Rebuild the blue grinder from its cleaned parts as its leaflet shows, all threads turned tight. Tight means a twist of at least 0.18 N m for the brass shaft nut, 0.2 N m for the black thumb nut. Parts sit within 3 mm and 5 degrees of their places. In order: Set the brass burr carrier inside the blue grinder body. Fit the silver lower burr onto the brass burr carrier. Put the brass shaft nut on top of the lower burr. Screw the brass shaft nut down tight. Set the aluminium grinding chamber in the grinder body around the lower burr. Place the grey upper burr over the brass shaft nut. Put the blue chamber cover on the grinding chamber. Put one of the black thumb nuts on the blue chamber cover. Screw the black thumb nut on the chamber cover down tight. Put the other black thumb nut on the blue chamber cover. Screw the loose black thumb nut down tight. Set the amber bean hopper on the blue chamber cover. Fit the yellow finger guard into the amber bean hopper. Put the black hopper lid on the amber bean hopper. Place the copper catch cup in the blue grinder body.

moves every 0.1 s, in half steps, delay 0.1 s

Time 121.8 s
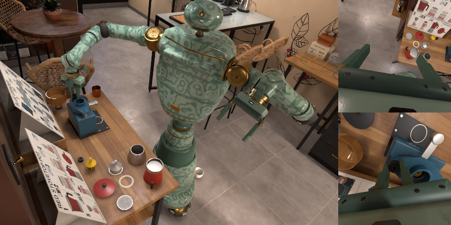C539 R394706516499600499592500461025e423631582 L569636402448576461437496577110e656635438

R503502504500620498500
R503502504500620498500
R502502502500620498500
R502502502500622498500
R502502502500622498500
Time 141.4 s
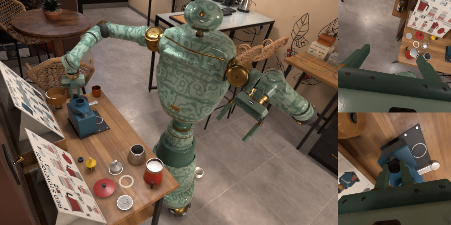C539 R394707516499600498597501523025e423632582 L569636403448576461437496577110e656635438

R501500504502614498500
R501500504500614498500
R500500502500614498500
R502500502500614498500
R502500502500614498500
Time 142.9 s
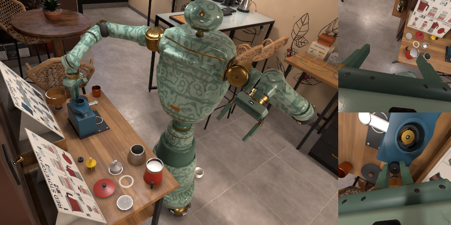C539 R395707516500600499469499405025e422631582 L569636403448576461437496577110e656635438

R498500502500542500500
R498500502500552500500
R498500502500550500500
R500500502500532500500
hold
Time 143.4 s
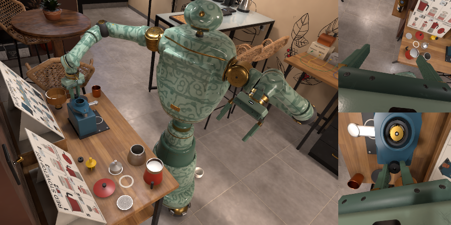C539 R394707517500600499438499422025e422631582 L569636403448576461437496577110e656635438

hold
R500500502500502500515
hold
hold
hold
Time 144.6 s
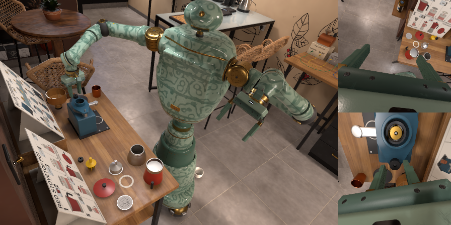C539 R394702517500600498439499421040e423630583 L569636403448576461437496577110e656635438

R512452475497436493500
R517464458498412490500
R520478445500396488504
R525492436500390488500
R526498434502390487500
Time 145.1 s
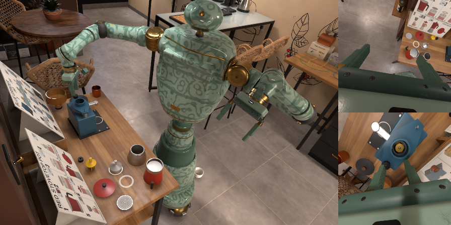C539 R398692507508600500507500400044e421630576 L569636403448576461437496577110e656635438

R526500434504388489500
R524500434506388491500e491508406
R524500434509386492500e498512403
R522498433511386494500e504514404
R520504435511388496500
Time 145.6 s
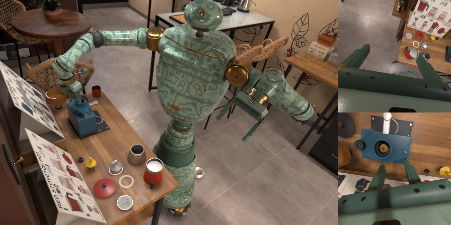C539 R405692489509598517590500456044e418634553 L569636403448576461437496577110e656635438

R517508436510388498500
R515520438510388500500
R513536441511388504500
R512554443509388506500
R510566445507388507500
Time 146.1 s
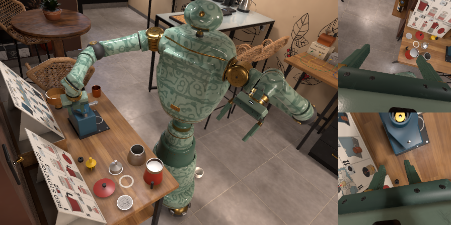C539 R409698472485595526584499554044e422641533 L569636403448576461437496577110e656635438

R510574445504388509500
R510574443502388510500
R511574441500386510500
R513574439498386511500
R515574438494388511500
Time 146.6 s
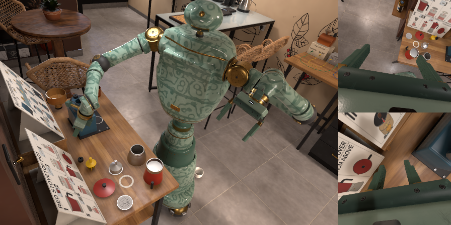C539 R412717457462592500497498600044e429656529 L569636403448576461437496577110e656635438

R518572442492394510500
R516568454491410508500
R514562465491430504500
R508548480492458501500
R502530491494480501500
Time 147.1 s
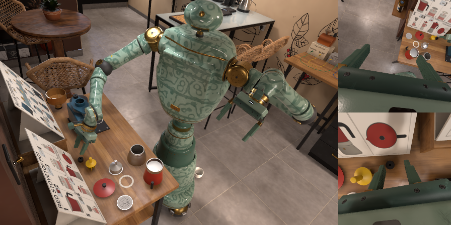C539 R416735444469589467426499568044e432664532 L569636403448576461437496577110e656635438

R502516500
R500504500498498500500
hold
hold
R503506495
R506516489
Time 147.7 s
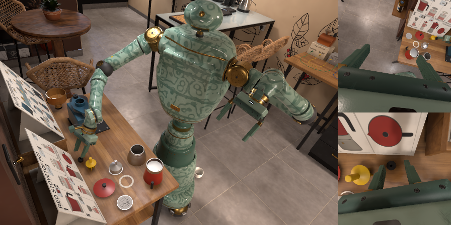C539 R417738443470588464423500563044e432665532 L569636403448576461437496577110e656635438

R508526486
R506530489
R505528493
R502520500
R500510502
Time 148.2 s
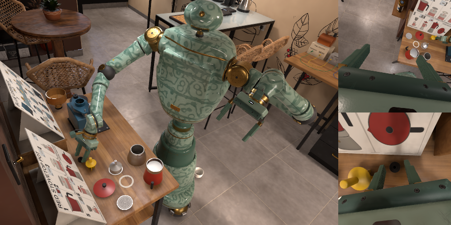C539 R418744440470588464423500563044e436668528 L569636403448576461437496577110e656635438

hold
R500500500
R500500500500500500475
hold
hold
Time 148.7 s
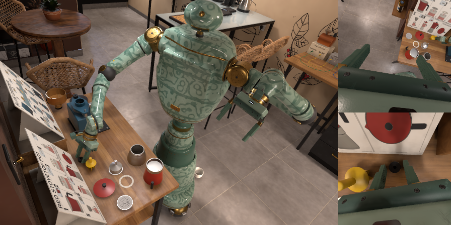C539 R418746440470588464423500564026e437669527 L569636403448576461437496577110e656635438

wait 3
R500490502500500500490
R500480502
R500464508e480478514
R498448521
R497434537
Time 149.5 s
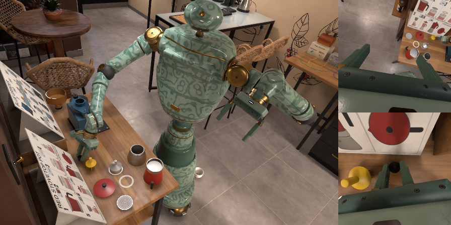C539 R418742441470588464423500564025e435667529 L569636403448576461437496577110e656635438

R496426554
R492422569502500498500
R492420577
R492418579
R493418581
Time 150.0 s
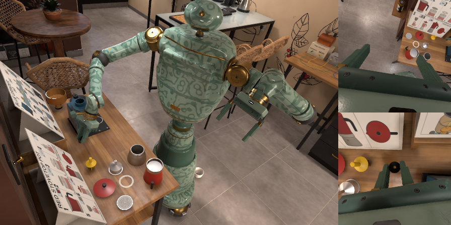C539 R417722456470588464423500563025e425656546 L569636403448576461437496577110e656635438

R493418581
R492420579
R493428581
R493440581
R493462572
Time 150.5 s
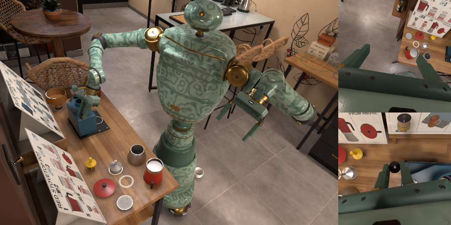C539 R414702477470588464423500563025e421642568 L569636403448576461437496577110e656635438

R495486558
R497504539
R498512521
hold
R498502502500502500500
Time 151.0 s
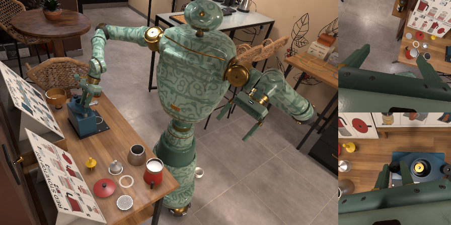C539 R413698490470588464423500563025e423635581 L569636403448576461437496577110e656635438

hold
hold
R502502500
R502506498
R504512497
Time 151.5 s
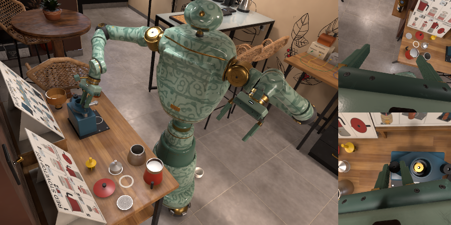C539 R413699490470589464423500564025e423635581 L569636403448576461437496577110e656635438

R504514497
R502514500
R500512502
hold
hold
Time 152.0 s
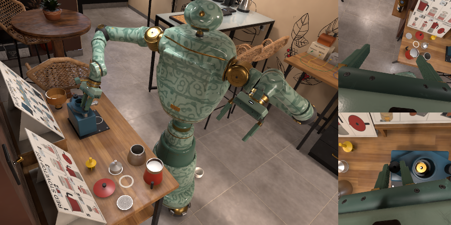C539 R414703490470589464423500564025e423636580 L569636403448576461437496577110e656635438

R500500500
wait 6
R500502502
R500506502
R500508502
R500506500
R500504500
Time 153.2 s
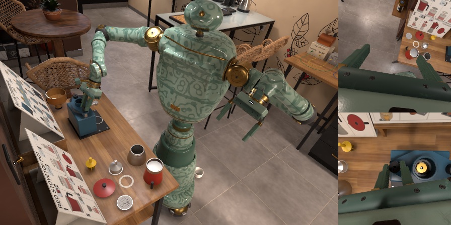C539 R414704490470588464423500564025e423637580 L569636403448576461437496577110e656635438

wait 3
R498504502
hold
hold
R498504500500500500511
hold
R500504500
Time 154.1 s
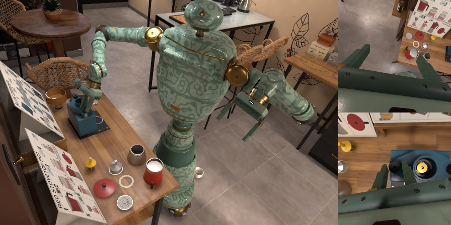C539 R414705490470588464423500564036e423637580 L569636403448576461437496577110e656635438

hold
R500502502515486491500
R500504502542464474500
R502502502556444463500
R506498499551432470500
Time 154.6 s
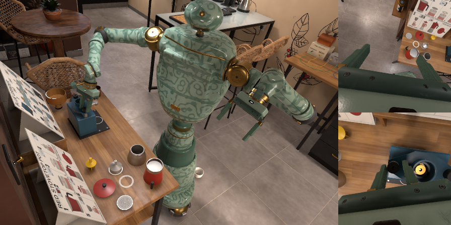C539 R413706490486597478413498550036e422638576 L569636403448576461437496577110e656635438

R506498499536438483500
R504498501519464492500
hold
R500498502500498500500
hold
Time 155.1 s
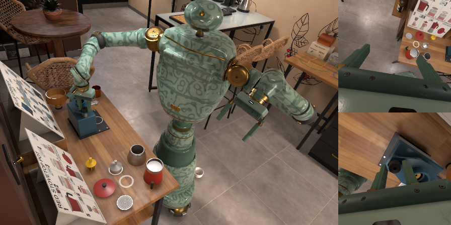C539 R414706490501600498401501517036e420640563 L569636403448576461437496577110e656635438

hold
R500500500500500500464
hold
hold
hold
R500500500500516500500
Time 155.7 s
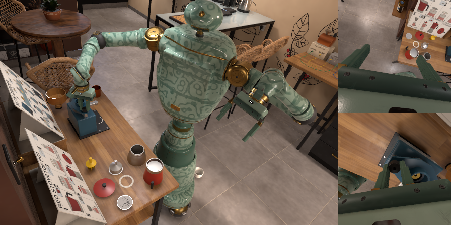C539 R414706490501600498401501516025e420640564 L569636403448576461437496577110e656635438

R500500500500560500500
R500500500502600500500
R500500500502616500500
R500500500502620500500
R500500500502620500500e498488498
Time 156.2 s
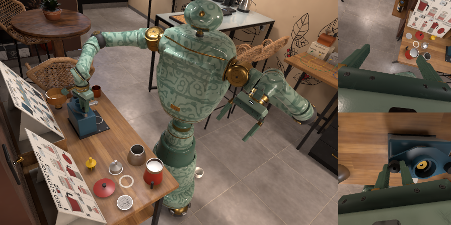C539 R414706490500600498429501570025e419640563 L569636403448576461437496577110e656635438

R500500500502620498500
R498500500502618498500
R498500500502620500500
R498500500502620500500
R498500502502620500500
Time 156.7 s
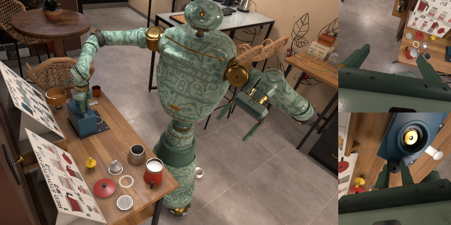C539 R414706490500600498530502595025e419638563 L569636403448576461437496577110e656635438

R500500502502620500500
R500500502502622498500
R500500502502620498500
R500500502502620498500e497488496
R500500502502620498500
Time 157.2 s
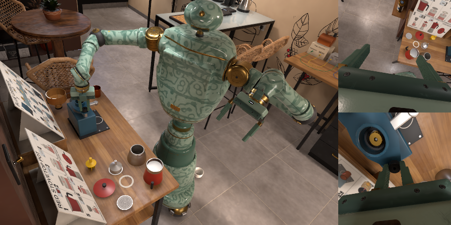C539 R414706490500600498599500516025e419636563 L569636403448576461437496577110e656635438

R500500502502620498500
R500500502502620498500
R500500502500622498500
R500500502500620498500
R502500502500620498500
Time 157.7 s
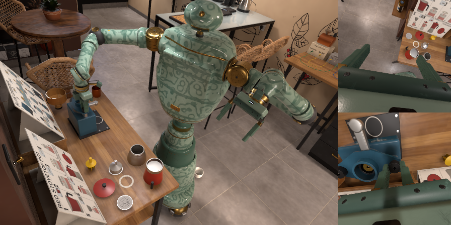C539 R414706490500600498559499419025e418634562 L569636403448576461437496577110e656635438

R502500502500620498500
R502500502500620498500
R502500502502618498500e499490494
R502500502502604498500
R502500500500562498500
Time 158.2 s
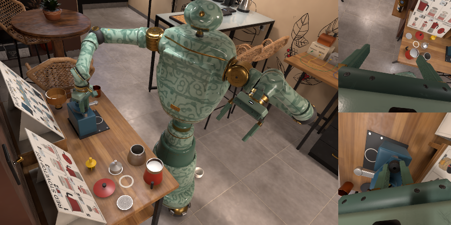C539 R414706490500600498455498411025e418633562 L569636403448576461437496577110e656635438

R502500500500520500500
R502500500500504500500
hold
hold
R502500500500500498511
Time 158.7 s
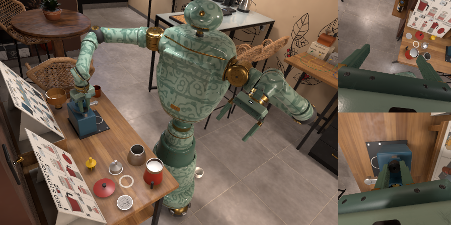C539 R414706490500600498432499427025e418632562 L569636403448576461437496577110e656635438

hold
R500500500
hold
R500500502500484502500
R500500502500440502500
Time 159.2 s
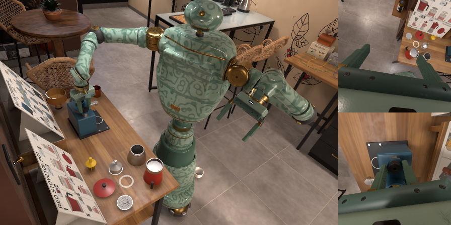C539 R414706490501600498432499427036e418632562 L569636403448576461437496577110e656635438

R500498500498400500500
R500498500498384500500
R500500502498382502500
R500500500498380502500
R500500500500380500500
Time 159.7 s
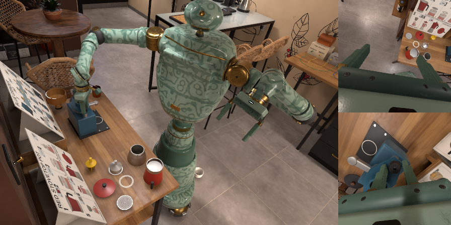C539 R414706490500600498508498400036e418634562 L569636403448576461437496577110e656635438

R500500500500380500500e500500498
R500498500498380502500
R500498500498378502500
R500500502500380502500
R500500502500380500500
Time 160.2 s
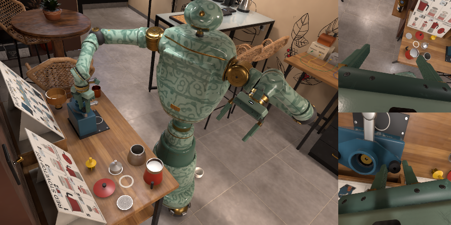C539 R414706490500600498593499462036e419635563 L569636403448576461437496577110e656635438

R500500500498380500500
R500500500498380502500
R500498500498380502500
R500498500498380500500
R500500502500380500500
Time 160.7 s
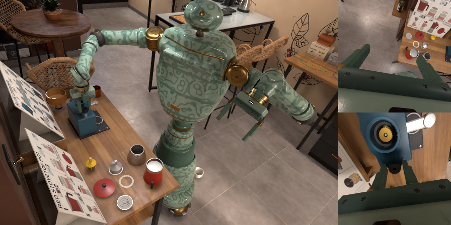C539 R414706490500600498576501565036e419637563 L569636403448576461437496577110e656635438

R500500502498380502500e500500500
R500500500498382502500
R500498500498380502500
R502498500498380500500
R500500500498380500500
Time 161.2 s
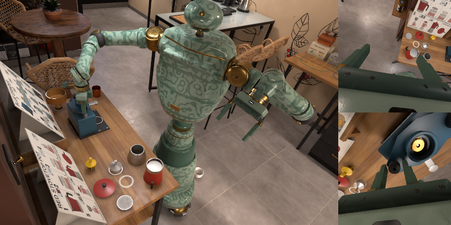C539 R414706490500600498476502597036e419638563 L569636403448576461437496577110e656635438

R500500500498380502500
R500500502498380502500
R500498500500394500500
R500500502500438500500
hold
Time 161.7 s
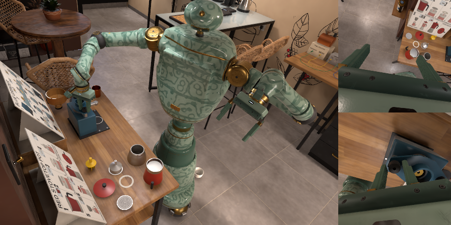C539 R414706490501600498403501526036e420640563 L569636403448576461437496577110e656635438

hold
R500498500500500500464
hold
hold
hold
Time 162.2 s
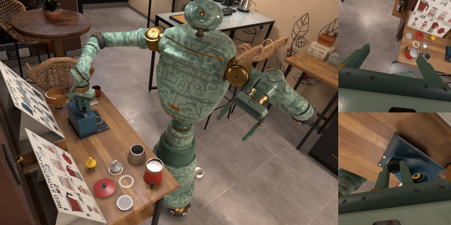C539 R414706490501600498401501517025e420641563 L569636403448576461437496577110e656635438

R500500500500502500500
R500500500500536500500
R500500500500582500500
R500500500502610500500e498488498
R500500500502620498500
R500500500502622498500
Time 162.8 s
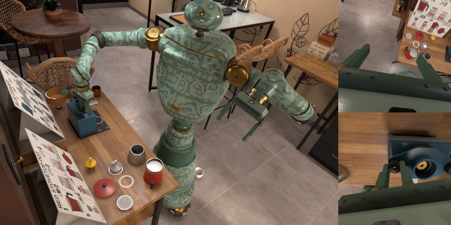C539 R414706490500600498429501570025e419639563 L569636403448576461437496577110e656635438

R500500500502620500500
R500500500502620500500
R500500500502620498500
R500500500502620498500
R498500502502620500500
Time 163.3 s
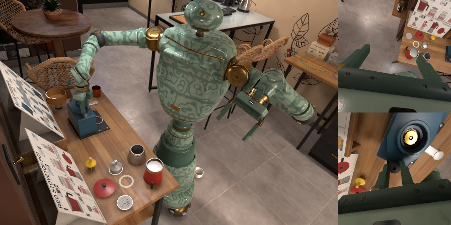C539 R414706490500600498531502595025e419638563 L569636403448576461437496577110e656635438

R500500502502620500500
R500500502502620498500
R500500502502620498500e497488496
R500500502502622498500
R500500502502622498500
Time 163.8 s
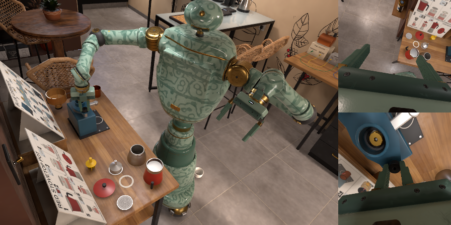C539 R414706490499600498599501516025e419636563 L569636403448576461437496577110e656635438

R500500502501620496500
R500500502501620496500
R500500502500620498500
R500500502500620498500
R502500502500620498500
